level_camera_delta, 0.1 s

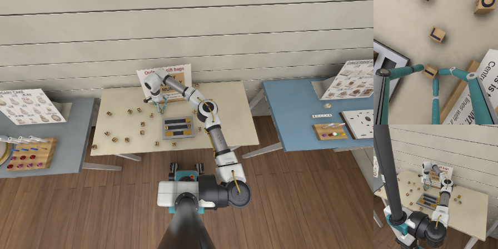R -197 897 473, 1 100 -7, -7 7 99, 33, tips 0 -38 199, 13 7 200, -13 8 199. Base. Camera 919, 0 93 36, 100 0 0

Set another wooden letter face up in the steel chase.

R500500500500500500495t500503500i498499500m502499500
